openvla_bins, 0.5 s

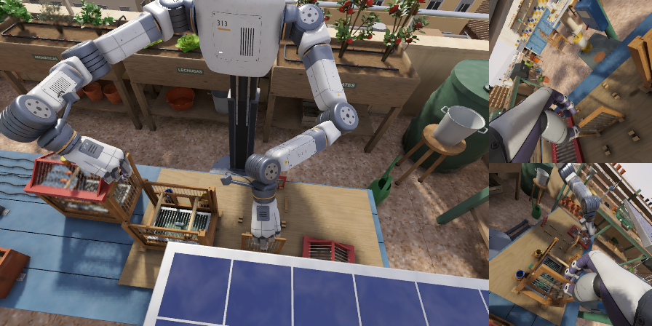R -331 29 634, -8 57 82, 99 14 0, 1, tips 15 39 125, 24 55 125, 7 55 126, -10 43 56, -22 42 51. L 56 212 722, 18 58 80, 11 -82 57, 23, tips 15 -28 125, 23 -66 126, 6 -66 126, -10 -40 66, -21 -39 59. Base. Camera 923, 3 -59 -81

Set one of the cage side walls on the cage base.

120 132 134 127 135 122 0 128 128 128 128 128 128 128 128 128 128 128 128 128 128 128 128 128 128 128 128 128 62 128 128 128 128 128 128 128 128 128 128 128 128 128 128 128 128 128 128
